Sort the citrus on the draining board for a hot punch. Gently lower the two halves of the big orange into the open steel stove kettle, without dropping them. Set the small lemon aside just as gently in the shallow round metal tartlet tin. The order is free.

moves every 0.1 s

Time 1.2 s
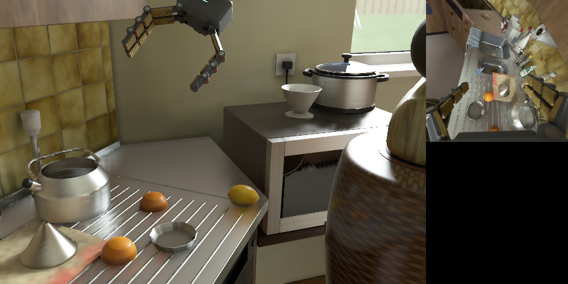C520 R477532428445566449416458536132e584417426

R502498500500500500460
R504497502500501500460
R506496505499503500460
R512493510498506500500
R518490516497510499500
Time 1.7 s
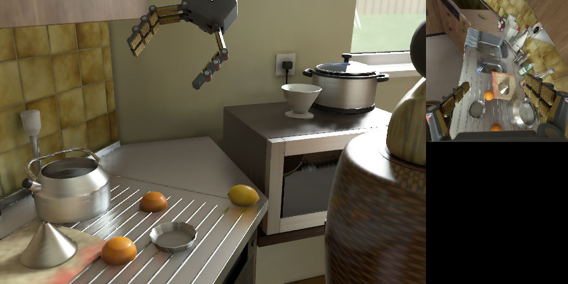C520 R480531430442565450418459541126e586417425

R524485522496514499460
R528482525495517499500
R530480527495519499500
R530480528495519498500
R530480529495519498500
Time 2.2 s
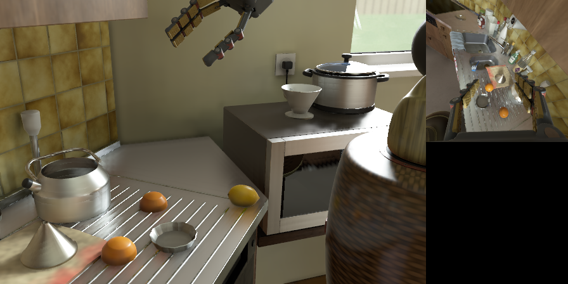C520 R493522443431562464434465567089e602415416

R530481529494519498500
R530482529494519498500
R531483529494519498500
R531484530495520498500
R532486531495520498500
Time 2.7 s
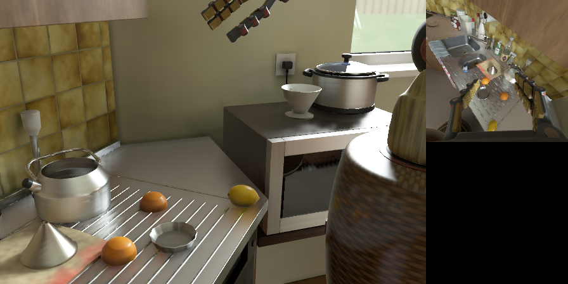C520 R508514458423561483460475588089e612415401

R533488531495519498500
R533491532495519498500
R533496531495519498500
R532501531495520498500e496507481
R530506529495519498500
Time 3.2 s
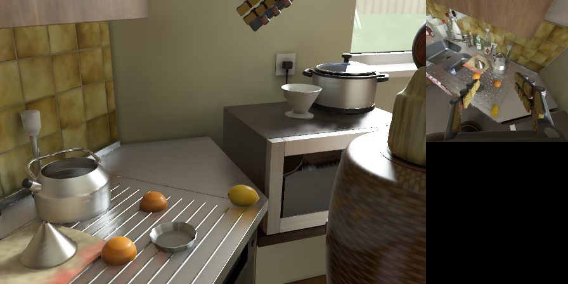C520 R524513473422563503491484598089e613417389

R527509525495517498500
R521509519496513498500
R515508513498508499500
R508505507499504499500
hold
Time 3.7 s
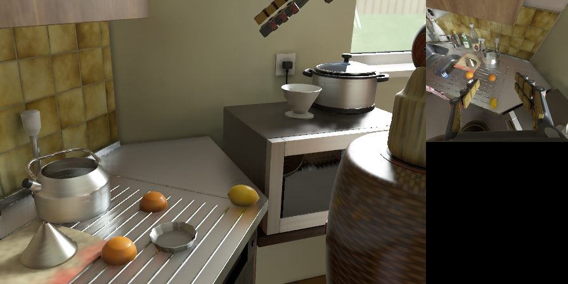C520 R531517480424564512507490599089e610417388

R502499501
hold
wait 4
R503497501
hold
hold
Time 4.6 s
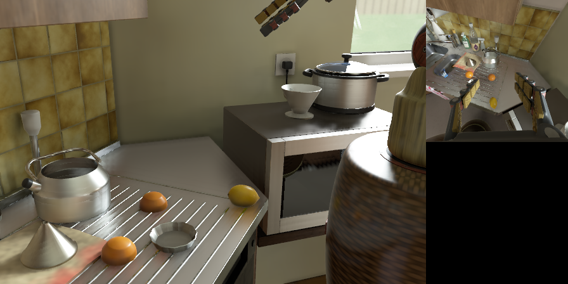C520 R531516481425564512507489599089e610417388

hold
R502499500
R502501500
R502504500e501506498
R502508500e501510498
R502511500e501515498
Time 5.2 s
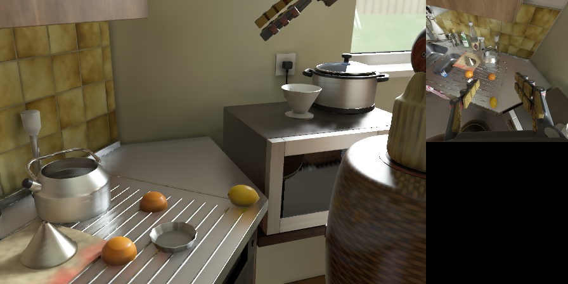C520 R532519480425565512507489599089e610420388

R502514500e501516499
R502518500e500520499
R502522500e500522500
R501525500e500523501
R501528500e499523503
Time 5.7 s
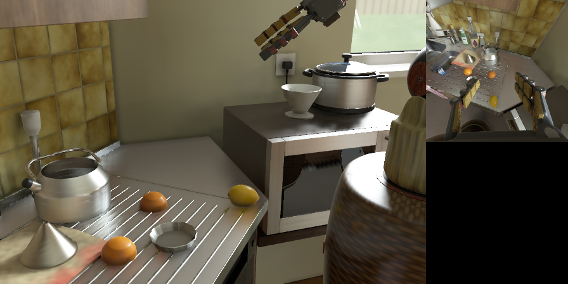C520 R532529480425564512507489599089e609429388

R502526500e500523502
R502523501e500523500
R502522501e500524499
R502522500e501524499
R502522500e501523499
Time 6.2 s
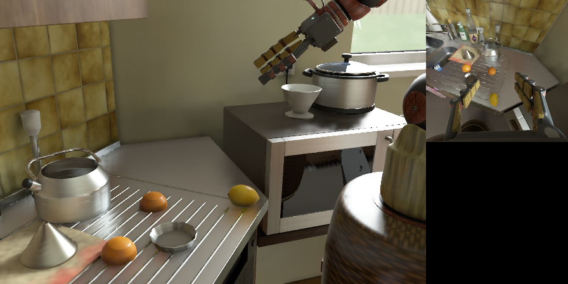C520 R532543480425564512507489599089e609441389

R501521500e501523499
R501523500e500523500
R502521500e501523499
R502520500e500522498
R502521500e500522499
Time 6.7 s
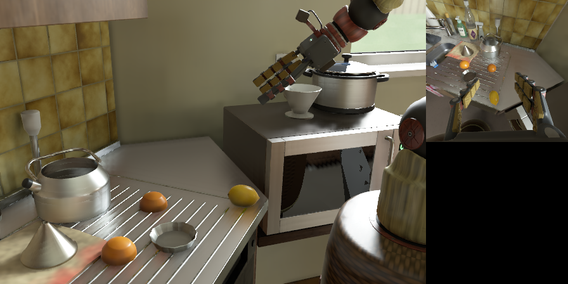C520 R532554480425564512507489599089e609453388

R502522500e500522500
R502521500e500522499
R501519501e501522498
R501521500e501523499
R501521500e501523499
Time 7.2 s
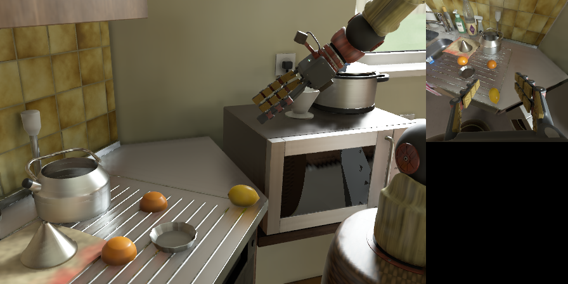C520 R532566480425565512507489599089e609464388

R502523500e500523500
R502521500e500523499
R502522500e500523500
R501522500e500522500
R501521500e500522500
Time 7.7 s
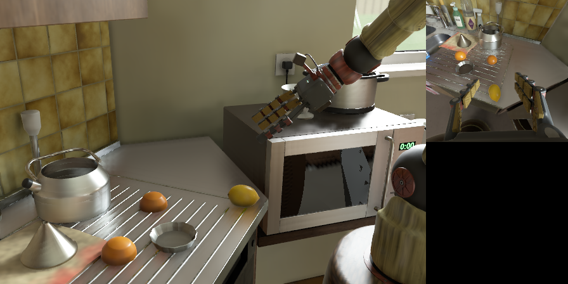C520 R532578480425564512507489599089e609476389

R501521500e500522499
R502520500e500522499
R502521500e500522500
R502520500e500522499
R501520500e501522499
